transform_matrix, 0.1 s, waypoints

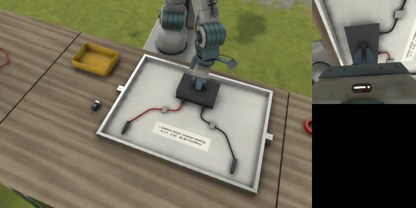R 421 199 65, 0 0 -100, 100 -7 0, 13. Camera 1059 218 782, -56 -16 -81, -30 95 2
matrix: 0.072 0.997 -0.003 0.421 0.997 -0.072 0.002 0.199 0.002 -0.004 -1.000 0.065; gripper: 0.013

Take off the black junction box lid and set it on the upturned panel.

matrix: 0.073 0.997 -0.005 0.422 0.997 -0.074 -0.002 0.200 -0.002 -0.005 -1.000 0.078; gripper: 0.000
